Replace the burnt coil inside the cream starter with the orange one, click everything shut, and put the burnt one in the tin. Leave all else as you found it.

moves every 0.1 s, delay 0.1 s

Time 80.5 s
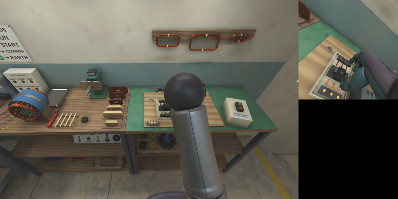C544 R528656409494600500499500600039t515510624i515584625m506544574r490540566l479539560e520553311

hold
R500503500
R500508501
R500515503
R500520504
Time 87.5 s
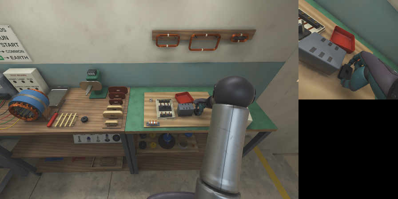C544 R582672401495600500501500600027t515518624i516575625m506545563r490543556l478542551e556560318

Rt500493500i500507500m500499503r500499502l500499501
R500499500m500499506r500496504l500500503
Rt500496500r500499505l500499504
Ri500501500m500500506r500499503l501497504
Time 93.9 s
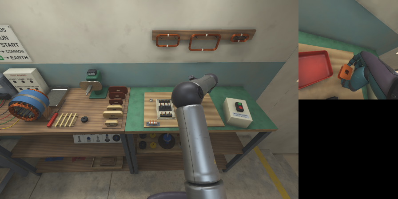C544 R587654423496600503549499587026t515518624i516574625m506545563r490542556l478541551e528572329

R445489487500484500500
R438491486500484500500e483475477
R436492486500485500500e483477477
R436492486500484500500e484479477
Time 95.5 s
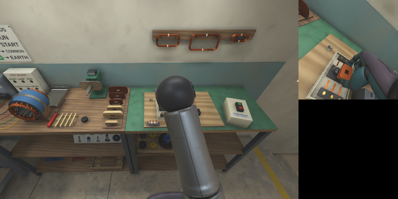C544 R528660411495600500499500600026t515518624i516574625m506545563r490543556l478542551e515557314

hold
R501499500
R501500500
R501501500
R501502500
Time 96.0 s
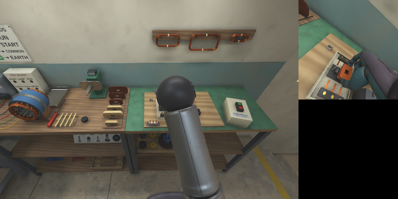C544 R528661411495600500499500600026t515518624i516574625m506545563r490543556l478542551e515557314

R501503500
R501504499
R500503499
hold
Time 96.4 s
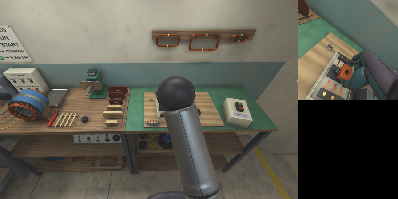C544 R528662411495600500499500600026t515518624i516574625m506545563r490543556l478542551e516558315

hold
R501499499
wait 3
R501502499
R501506499
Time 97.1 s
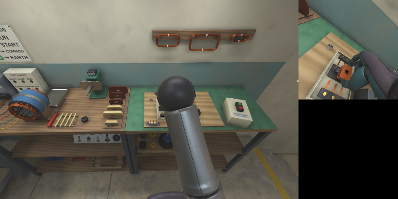C544 R528663411495600500499500600026t515518624i516574625m506545563r490543556l478542551e516558315

R501510499
R501512499
R501512499
R501510499e507504506
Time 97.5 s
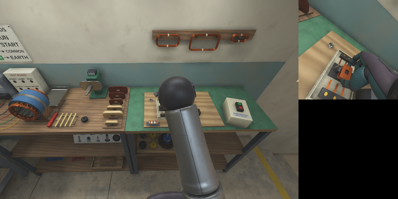C544 R528666411495600500499500600026t515518624i516574625m506545563r490543556l478542551e517559317

hold
hold
hold
hold
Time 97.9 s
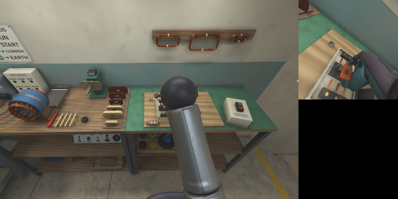C544 R528668411495600500499500600026t515518624i516574625m506545563r490543556l478542551e518560318

Rt501509499i501492499
Rt500499500i500499500
Rt500498500i500502500
Rt500496500i500504500
Rt500494500i500507500m500499503r500499502l500499501
Ri500506500m500499507r500497503l501497503
Rt500497500m500498507r500498506l500499504
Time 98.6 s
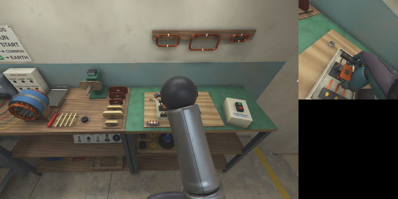C544 R528668411495600500499500600033t515514624i516578625m506545563r490543556l478542551e518560318

Rm500499507r500499504l500499503
Rm500500505l501499505
Rr500500502
R501494499l501500504
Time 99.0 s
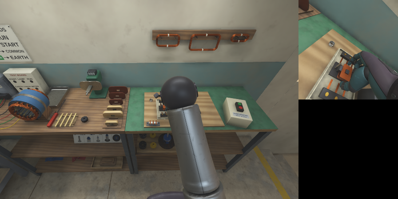C544 R528668411495600500499500600037t515511624i515582625m506543572r490541561l478540556e518560318

R501486499m500500501r500500502l500500502
R499473499r500500502
R498460501r500500502
R493458505500500502500r500500502
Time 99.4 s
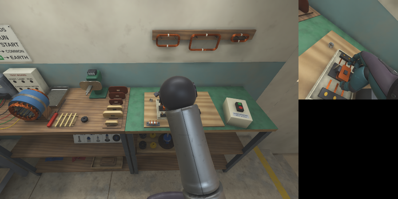C544 R528665411495600500500500600037t515511624i515582625m506543574r490541564l479539559e517558316

R488465510500500504500
R479480517500500509500t500505500i500495500e498504504
R469495525500500513500e505514516
R462507531500500518500i500495500
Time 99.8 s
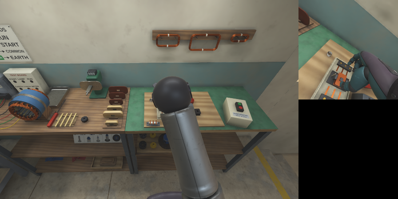C544 R524653415490600500499500600036t515512624i515581625m506543574r490540566l479539559e513557313

R459514533500499520500t500504500i500495500
R463517530500499518500t500504500
R469519525500500514500t500504500
R478520518500500509500i500498500
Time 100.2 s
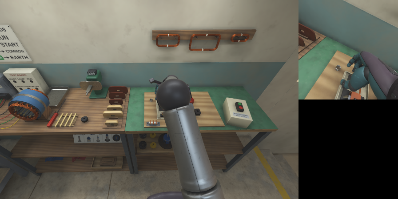C544 R509656426470595500499500600027t515517624i516574625m506543574r490540566l479539559e516565322

R485522511t500507499i500492499m500500498r500500499l500500499
R493518506t500503500i500497500m500500499r500499500l501500500
R497511502t499500500i499502500m500500501r500500501
Rr500500501l500500501
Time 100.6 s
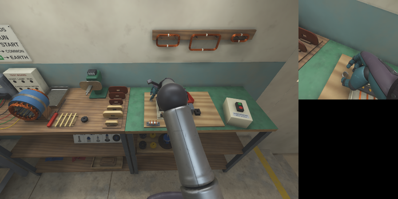C544 R503664431463593499499500600018t516523624i516569625m506543573r490540565l479539559e517573327

Rt500498500m500500501
R501500499t500499500i500501500
hold
hold
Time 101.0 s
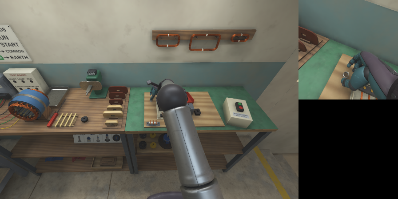C544 R502665431463593500499500600023t515520624i515574625m506543574r490540566l479539560e517574328

R501503500
R502507501
R503515502500501500500
R503519502
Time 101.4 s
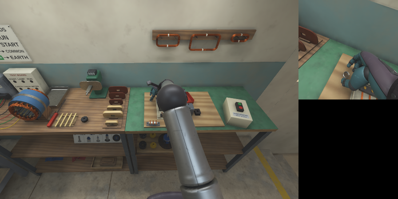C544 R502666432463593500499500600023t515520624i515574625m506543574r490540566l479539560e517574328

R502519501
R501515500
R501508499
hold
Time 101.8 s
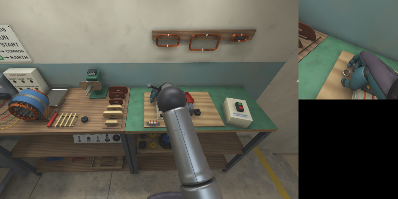C544 R503672432463593500499500600023t515520624i515574625m506543574r490540566l479539560e517578330

hold
Rt500506500i500495500
Rt500512500i500489500
Rt500512500i500489500
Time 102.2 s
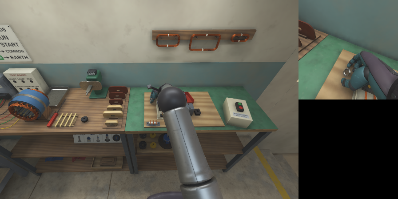C544 R503673432463593500499500600022t515521624i515573625m506543574r490540566l479539560e518579331

Rt500511500i501488500
Rt500502499i500497499l500500499
Rt501506497i501493497m500500498r500500498l500501498
Rt501511496i502489496m500500497r500500497l501500497
